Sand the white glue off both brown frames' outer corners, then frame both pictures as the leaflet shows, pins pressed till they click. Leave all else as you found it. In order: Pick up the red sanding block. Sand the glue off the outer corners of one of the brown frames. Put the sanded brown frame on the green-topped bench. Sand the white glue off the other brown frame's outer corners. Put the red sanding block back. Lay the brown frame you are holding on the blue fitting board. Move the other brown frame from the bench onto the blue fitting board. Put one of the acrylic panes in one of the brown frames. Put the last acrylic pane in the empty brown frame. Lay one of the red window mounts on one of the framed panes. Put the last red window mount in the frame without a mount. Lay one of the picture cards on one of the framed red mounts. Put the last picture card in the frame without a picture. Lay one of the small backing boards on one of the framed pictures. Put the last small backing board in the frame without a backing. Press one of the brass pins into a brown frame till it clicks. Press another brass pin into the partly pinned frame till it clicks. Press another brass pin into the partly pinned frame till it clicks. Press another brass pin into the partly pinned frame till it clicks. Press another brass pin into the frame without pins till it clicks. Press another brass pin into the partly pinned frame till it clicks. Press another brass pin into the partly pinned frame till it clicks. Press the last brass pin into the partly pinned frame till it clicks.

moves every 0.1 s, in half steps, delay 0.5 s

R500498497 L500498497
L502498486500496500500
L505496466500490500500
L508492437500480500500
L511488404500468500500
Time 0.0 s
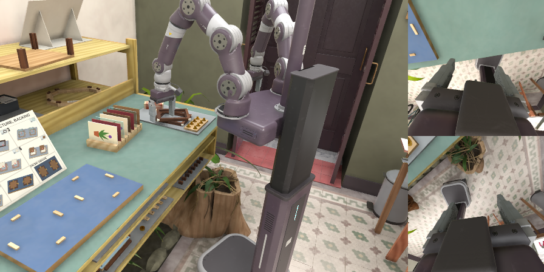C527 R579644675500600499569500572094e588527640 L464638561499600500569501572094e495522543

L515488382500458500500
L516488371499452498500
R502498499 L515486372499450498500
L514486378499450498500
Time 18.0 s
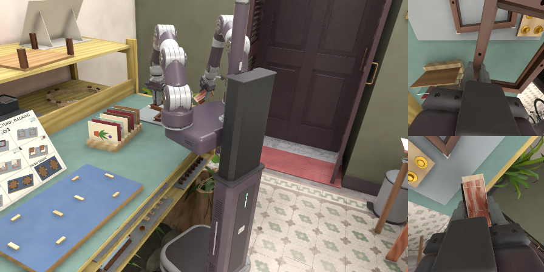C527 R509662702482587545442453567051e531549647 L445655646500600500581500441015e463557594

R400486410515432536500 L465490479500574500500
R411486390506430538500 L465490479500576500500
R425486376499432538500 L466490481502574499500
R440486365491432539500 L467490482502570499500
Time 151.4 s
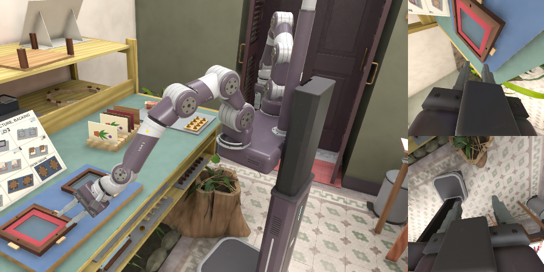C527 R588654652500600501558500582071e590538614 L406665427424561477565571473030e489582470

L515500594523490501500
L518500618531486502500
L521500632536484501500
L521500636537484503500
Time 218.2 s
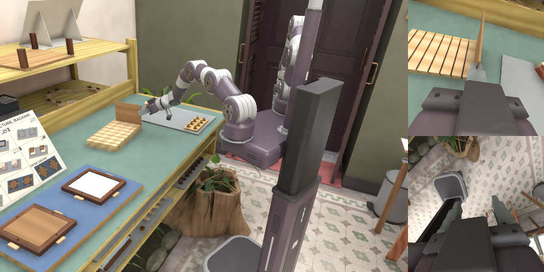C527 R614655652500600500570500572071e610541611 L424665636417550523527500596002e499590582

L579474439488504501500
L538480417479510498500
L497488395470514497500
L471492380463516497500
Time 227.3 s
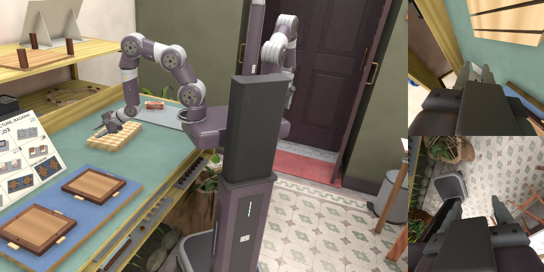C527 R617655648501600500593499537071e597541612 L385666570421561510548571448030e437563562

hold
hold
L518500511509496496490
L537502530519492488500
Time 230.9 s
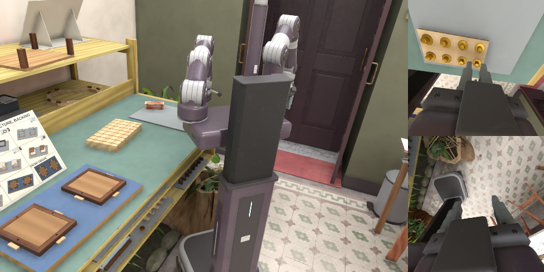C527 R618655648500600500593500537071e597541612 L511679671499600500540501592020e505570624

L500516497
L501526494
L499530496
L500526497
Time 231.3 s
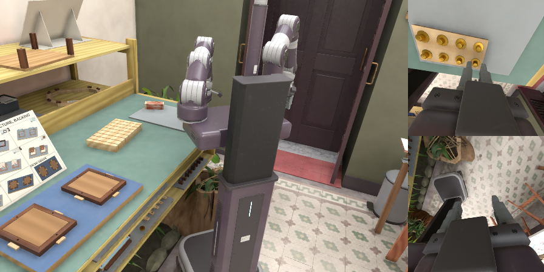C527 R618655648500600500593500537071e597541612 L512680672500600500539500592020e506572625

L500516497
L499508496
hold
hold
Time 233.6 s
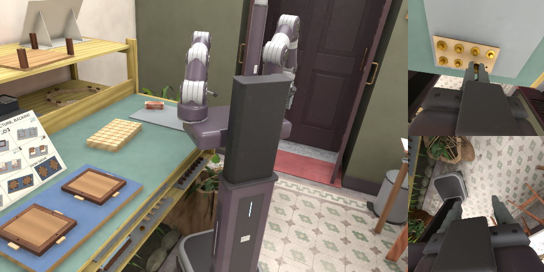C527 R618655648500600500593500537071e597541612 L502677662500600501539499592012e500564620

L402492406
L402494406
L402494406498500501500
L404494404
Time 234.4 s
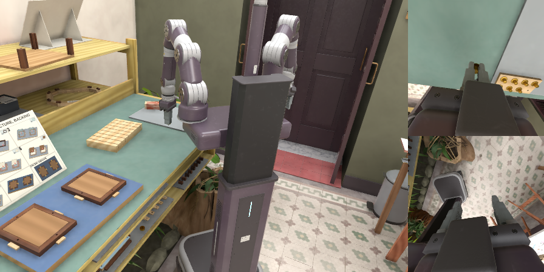C527 R618655648500600500593500537071e597541612 L461674623500600501539499592012e471552602

L439494384
L452494379
L460494373
L466494371
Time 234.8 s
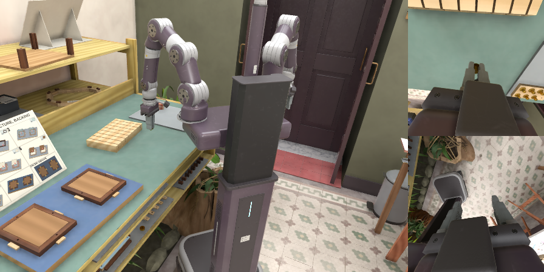C527 R618655648500600500593500537071e597541612 L441673602500600501539499592012e457550587

L468494369
L469494368
L469494368
L471494370
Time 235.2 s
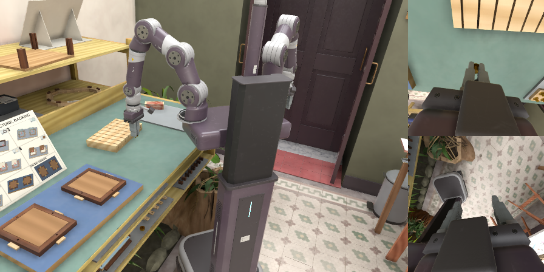C527 R618654647500600500593500537071e597541612 L427672578500600501539499592012e448549570

L471496370500500500500
L472498379
L477502398
L484504428
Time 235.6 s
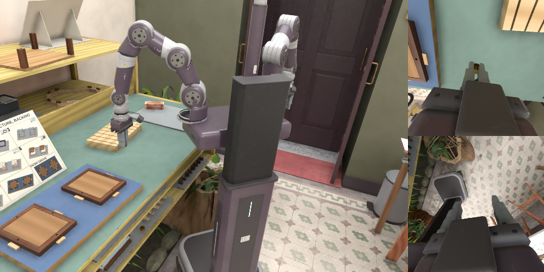C527 R618654647500600500593500537071e597541612 L420671550500600501539499592012e445550551

L492504459
L496502481
hold
hold
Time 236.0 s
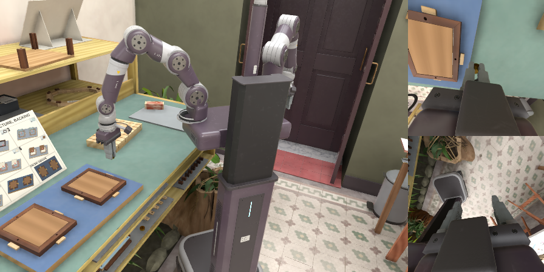C527 R618654647500600500593500537071e597541612 L414670523500600502539498592012e445553534

hold
hold
hold
L501498502
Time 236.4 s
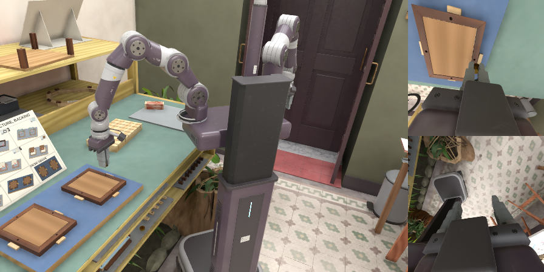C527 R618654647500600500593500537071e597541612 L411671511500600501539499592012e444556527

L502498503
hold
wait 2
L500518497
L501538494
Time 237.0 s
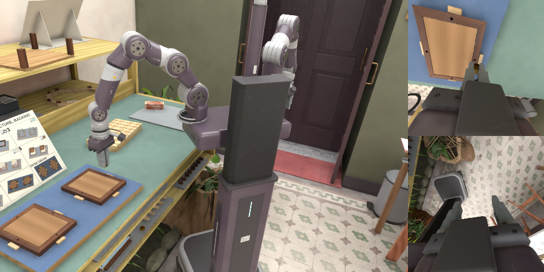C527 R618654647500600500593500537071e597541612 L411671512500600500539500592012e444556527

L501538494498498501500
L502526499
L501518502
L501514502
L503508500
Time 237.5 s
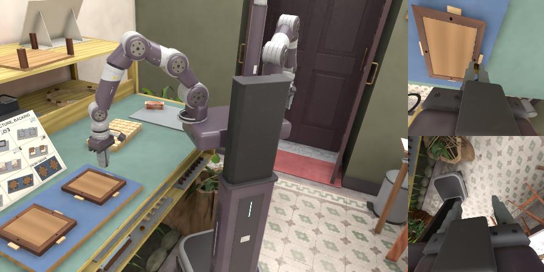C527 R618654647500600500593500537071e597541612 L412673511500600501539499592012e443557527

hold
hold
L501512502
L501518502
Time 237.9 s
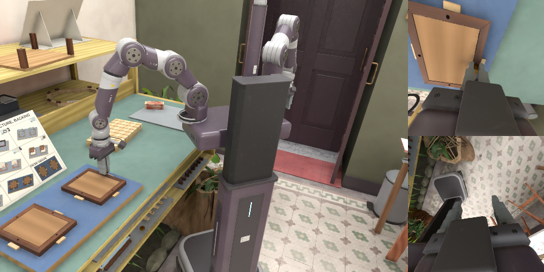C527 R617654647500600500593500537071e597541612 L411680511500600500538500592012e441562525

L501520502
L501522502
L501522502
hold
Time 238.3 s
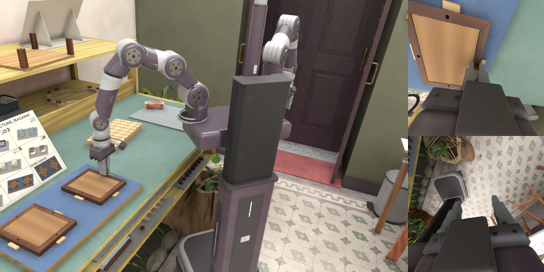C527 R618655647500600500593500537071e597541612 L411680511499600500538500592012e440562525

hold
hold
L501524502
L501526502
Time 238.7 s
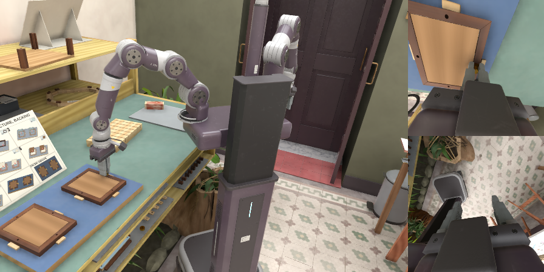C527 R618655648500600500593500537071e597541612 L411681511499600499538501592012e440563525

L501526502
L501528502
hold
hold
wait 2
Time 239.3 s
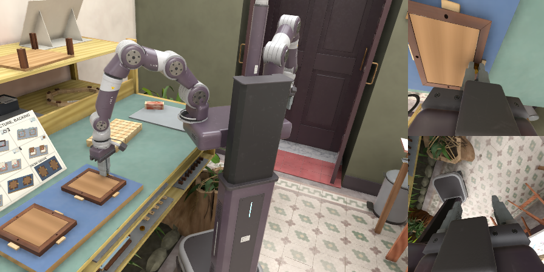C527 R618655648500600500593500537071e597541612 L411681511499600499538501592012e440563525

L501512502500500497510
L501500502500500497508
L500498500
L500492500
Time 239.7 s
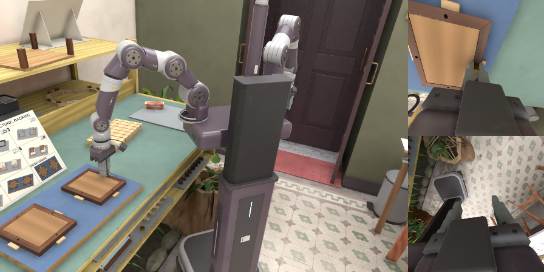C527 R618655648500600500593500537071e597541612 L411682511499600499538501592012e439564525

L501468502
L502448503
L507460520
L510484540
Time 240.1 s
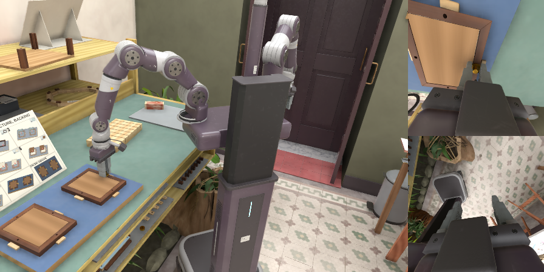C527 R617654647500600500593500537071e597541612 L411682511500600500538500592020e440563525

L516498572
L521500599
L527500614
L531500622
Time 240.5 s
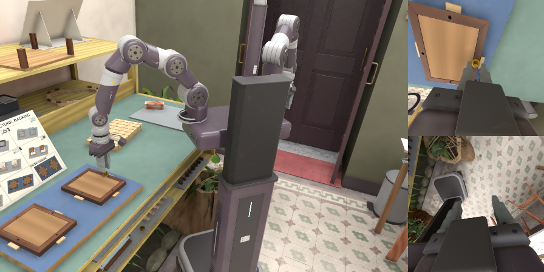C527 R618654647500600500593499537071e597541612 L411675511500600499538501592020e442559526

L529500623
L530500625
Re499500498 L530500625e502492586
L530500625
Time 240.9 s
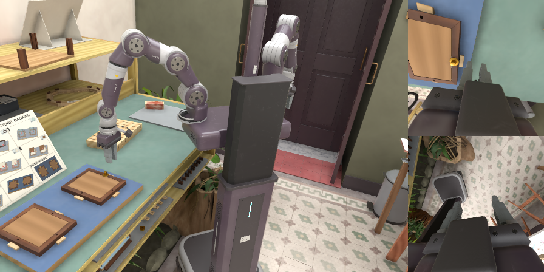C527 R617654647500600501593499537071e597541612 L415674529500600499538501592020e443555535

L533500622
L539500623
L545500618
L552500613502500499500
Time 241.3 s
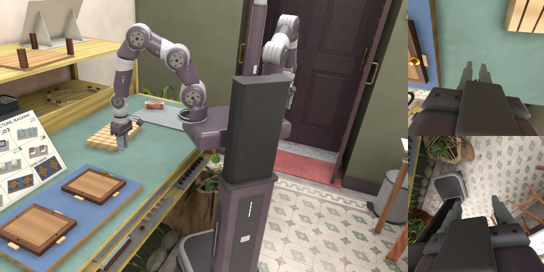C527 R618654647500600500593499537071e597541612 L421675555500600499538501592020e443552553

L564500610
L573500605
L579500600
L581500599502500499500
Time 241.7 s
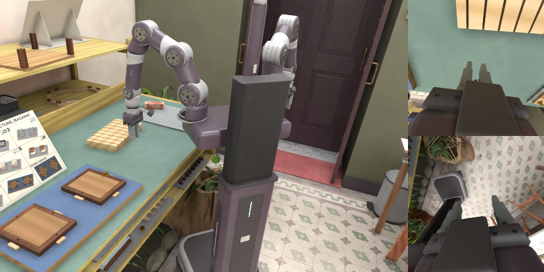C527 R618654647500600500593499537071e597541612 L429675582500600499538501592020e446551572

L582500596
L582500596
L583500595502500499500
L584502597
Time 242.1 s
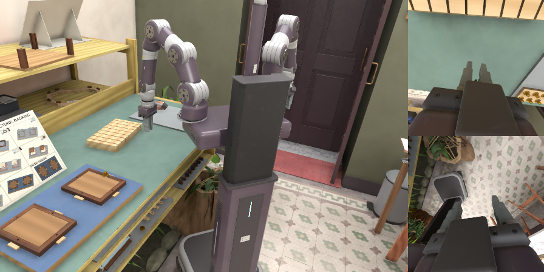C527 R618654648500600500593499537071e597541612 L443675605500600499538501592020e456552589

L584502600
L584500600
L583500598
L582502596
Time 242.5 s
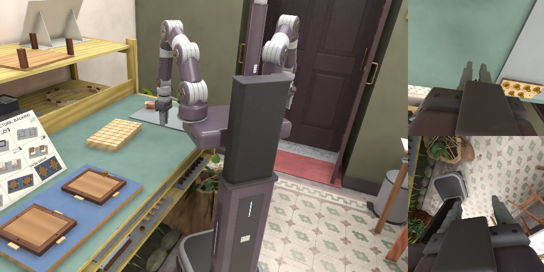C527 R618655648500600500593499537071e597541612 L460675626500600499538501592020e470553603

L583502598
L581502592
L570506580
L555512564
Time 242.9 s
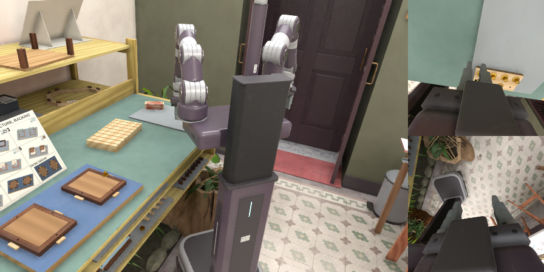C527 R618655648500600500593500537071e597541612 L478675647499600499538501593020e483558613

L533514538
L516514518
L505508506
L500502500
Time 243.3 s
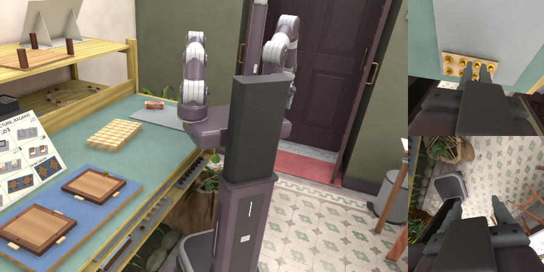C527 R618655648500600500593500537071e597541612 L496676668500600499538501593020e495566622

hold
hold
hold
hold
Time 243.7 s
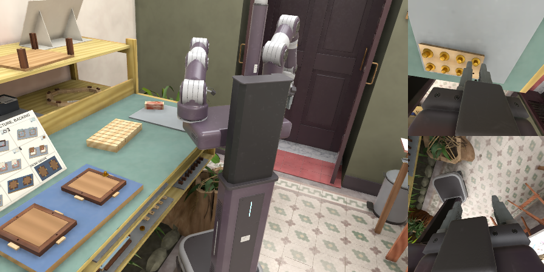C527 R618655648500600500593500537071e597541612 L502679675500600499538501593020e500574626

L498498497
L496498495
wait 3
L500506497500502500500
L502516496
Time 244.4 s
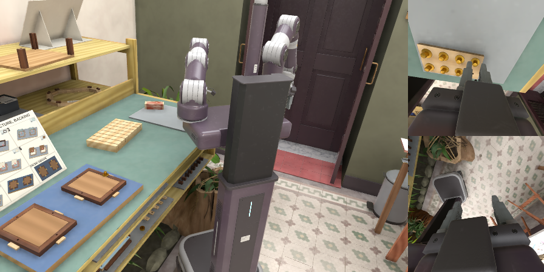C527 R618655648500600500593500537071e597541612 L502679676500600500538500593020e500574626

L502524496
L502528496
L499526496
L499518496
L499508498
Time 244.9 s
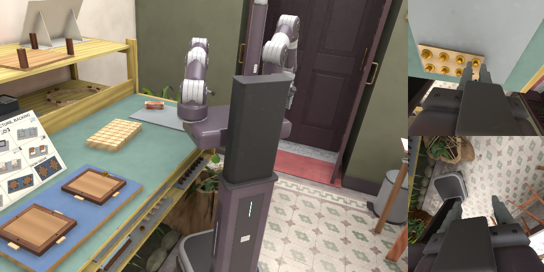C527 R618655648500600500593500537071e597541612 L502680675500600500538500592020e499574626

hold
hold
L499500496500500500481
hold
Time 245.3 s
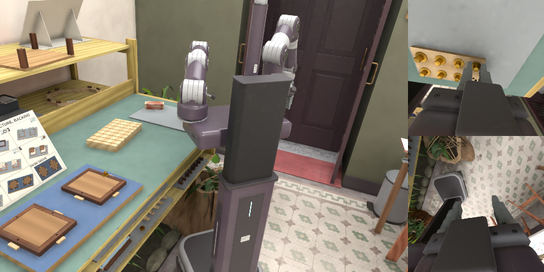C527 R618655648500600500593500537071e597541612 L502686675500600499539500592020e500579628

hold
hold
hold
L498502497
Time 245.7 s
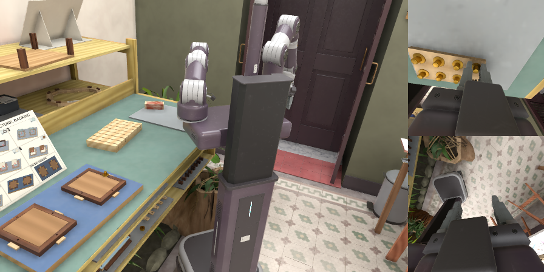C527 R618655648500600500593500537071e597541612 L502687675500600500539500592020e500579628

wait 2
L499488498
L498476497
L496470495
L494468489
L480466473
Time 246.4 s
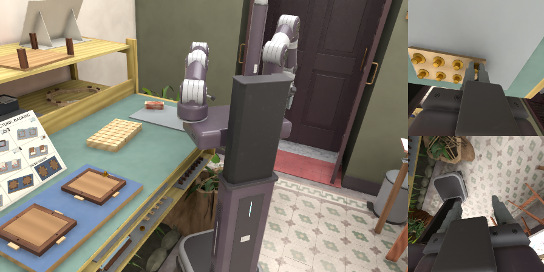C527 R618655648500600500593500537071e597541612 L502687675500600500539500592012e500579628

L460466453
L438474429
L424486412
L418492404
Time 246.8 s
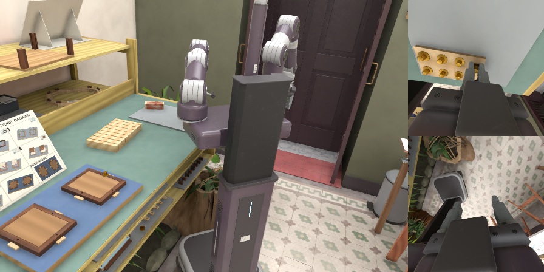C527 R618655648500600500593500537071e597541612 L502682675500600500539500592012e500576627

L416494400
L415494399
L416494400
L418494399
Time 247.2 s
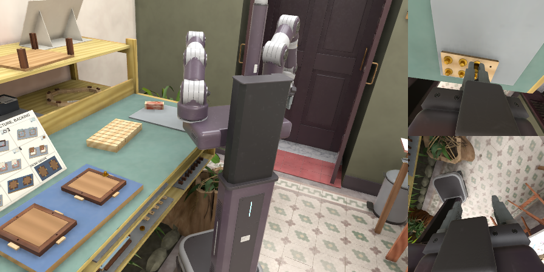C527 R618655648500600500593500537071e597541612 L492677663501600500539499592012e495566621

L418494399
L415494399
L415494399
L416494400
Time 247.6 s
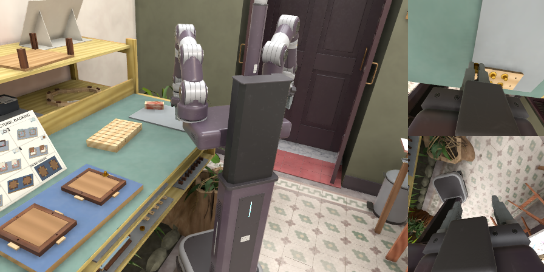C527 R618655648500600500593500537071e597541612 L474676642501600500539499592012e483558613

L419496401
L418496399
L419496398
L427494395500500503500
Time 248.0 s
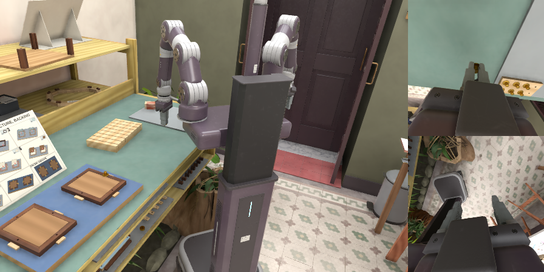C527 R618655648500600500593500537071e597541612 L456675621501600500539499592012e470553602

L435494392
L447494385
L462496379
L477496375
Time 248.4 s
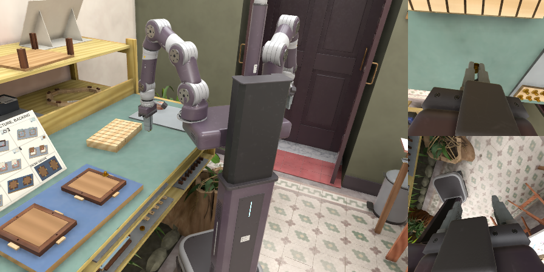C527 R618655648500600500593500537071e597541612 L439674600501600500539499592012e457551588

L487494372
L495494369499500498500
L498494370
L501496370
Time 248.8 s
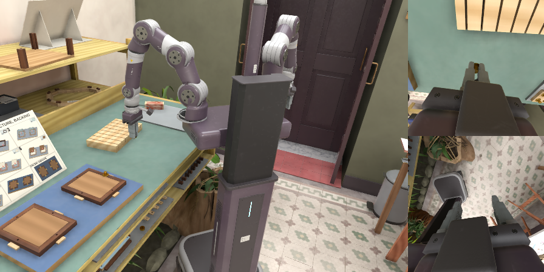C527 R618654647500600500593500537071e597541612 L426673576500600501539499592012e448550571

L502496369
L502496369
L502496369498500501500
L502496372
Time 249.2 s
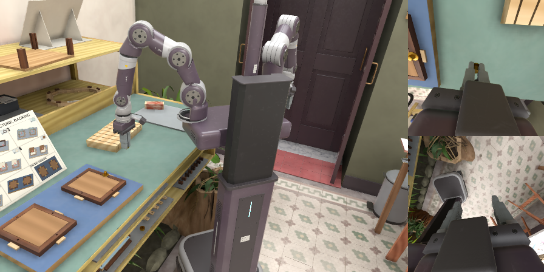C527 R618654647500600500593500537071e597541612 L424672549500600501539499592012e446550552

L502496372
L502500382
L502504399
L500504430
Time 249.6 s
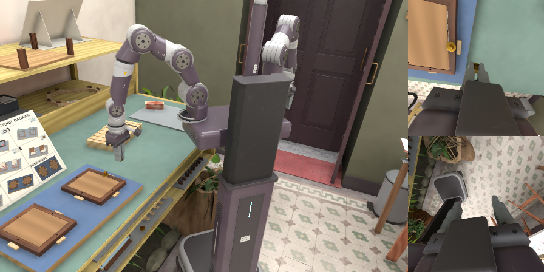C527 R618654647500600500593500537071e597541612 L424671521500600501539499592012e448551533

L500504460
L501502482
hold
hold
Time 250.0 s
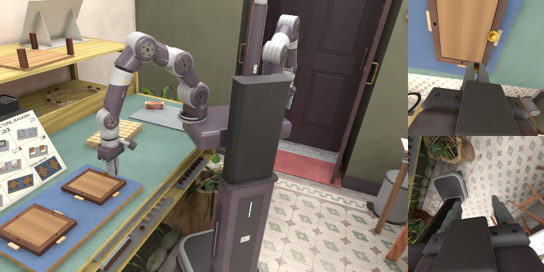C527 R618654647500600500593500537071e597541612 L425671495500600501539499592012e452554518

hold
hold
hold
L500500503
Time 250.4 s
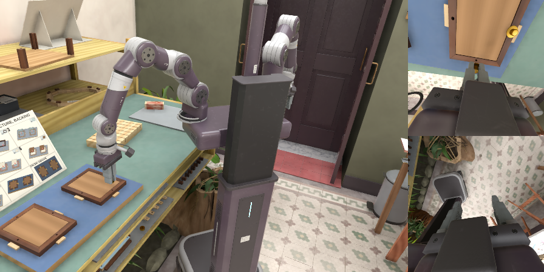C527 R618654647500600500593500537071e597541612 L425672486500600500539500592012e453557513

L501500504
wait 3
L503514500
L504528502
L502530503
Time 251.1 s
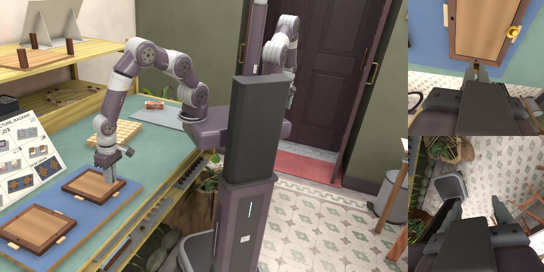C527 R618654647500600500593500537071e597541612 L425672487500600500539500592012e453558513

L501524502
L501520502
L501514502
L501508502
hold
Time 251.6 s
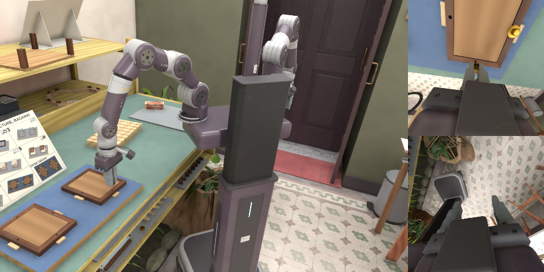C527 R618654647500600500593500537071e597541612 L425676487500600500539500592012e452560511

hold
hold
L501512502
L501520502
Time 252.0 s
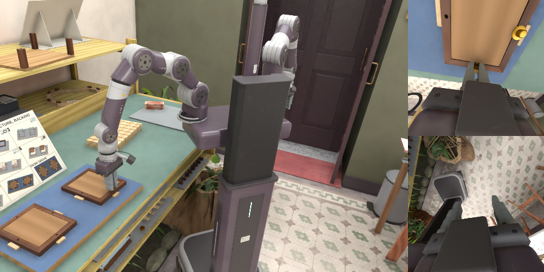C527 R618654647500600500593500537071e597541612 L425680487500600500539500592012e450563510

L502522503
L502524503
L502528503
L502528503
hold
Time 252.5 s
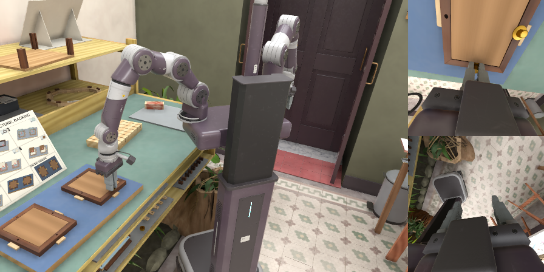C527 R618655647500600500593500537071e597541612 L425681487500600500539500592012e450563510

hold
L502510503502500499510
L502500503502500499508
L501498502
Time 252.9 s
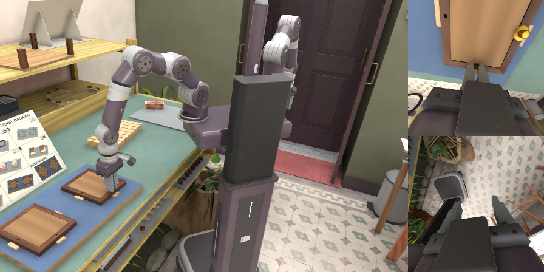C527 R618655648500600500593500537071e597541612 L425682487499600499539501592012e449565509

L500492500
L500468500
L501448504
L501458522
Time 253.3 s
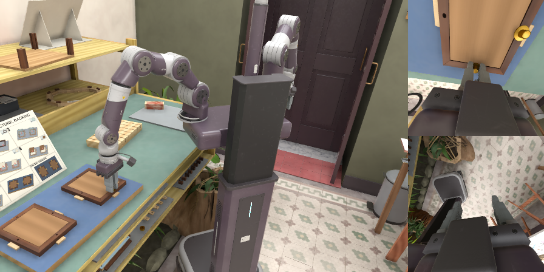C527 R618655647500600500593500537071e597541612 L425682487500600500539501592022e449565510

L502478543
L500490574
L501490602
L502492620
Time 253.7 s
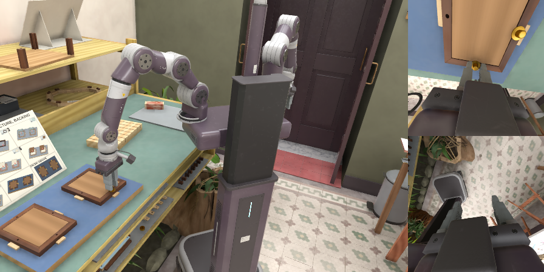C527 R617654647500600501593499537071e597541612 L425678487500600500539500592020e451562510

L502494630
L502498630
L503500628502500499500
L501500629
